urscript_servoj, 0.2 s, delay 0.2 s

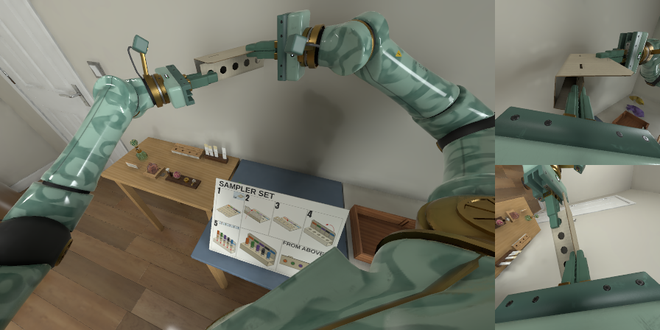R joints 65 75 -36 124 -122 43 -76, 510 -265 612, 86 49 -13, 9 10 99, 1. L joints 71 -2 -44 64 123 -52 131, 558 -174 556, 9 -100 4, -99 -9 -14, 1. Torso joints 437. Base. Head -28 45. Camera 108 -38 697, 62 -33 -71, -47 -88 0
servoj([1.1266, 1.3144, -0.6355, 2.1686, -2.1369, 0.7457, -1.3250]) # right
rq_move(253) # right
servoj([1.2381, -0.0417, -0.7638, 1.1087, 2.1479, -0.9136, 2.2886]) # left
rq_move(252) # left
set_torso([0.437])
set_base([0.000, 0.000, 0.0000])
set_head([-0.4884, 0.7850])

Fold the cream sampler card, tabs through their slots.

servoj([1.1241, 1.3169, -0.6358, 2.1654, -2.1166, 0.7373, -1.3393]) # right
rq_move(255) # right
servoj([1.2539, -0.0430, -0.7696, 1.0854, 2.1707, -0.9150, 2.3532]) # left
rq_move(255) # left
set_base([0.000, 0.000, 0.0005])
set_head([-0.4874, 0.7850])
